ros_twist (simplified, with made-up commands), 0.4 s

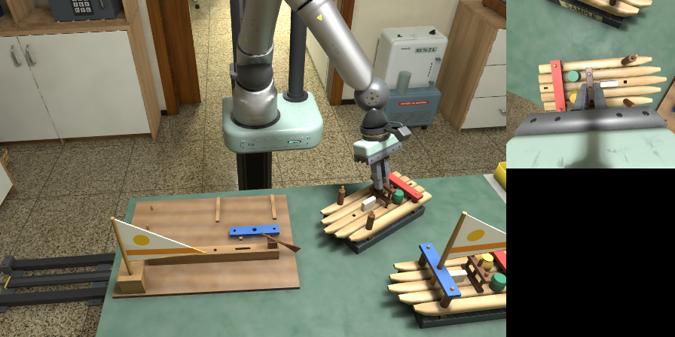R 451 280 125, 31 17 -93, 48 -88 0, 11. Camera 1148 -72 780, -77 4 -64, 7 100 -3

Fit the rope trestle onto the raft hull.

twist: {linear: {x: 0.000, y: -0.001, z: -0.025}, angular: {x: 0.00, y: 0.00, z: 0.00}}
gripper: {position: 0.000}
